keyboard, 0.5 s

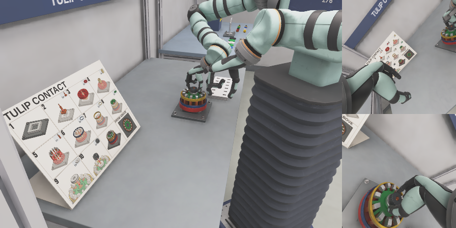R 101 451 973, 1 100 0, -77 0 64, 23, tips 13 15 104, 13 64 105, 5 36 62. L 133 290 596, 0 100 0, 95 0 -32, 25, tips 13 -13 104, 13 -66 106, 5 -36 62. Base. Camera 563, 0 51 86, 100 -1 0

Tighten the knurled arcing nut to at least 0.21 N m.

R> w2 e1 x6 thumb 0 5 0 index 0 -5 0
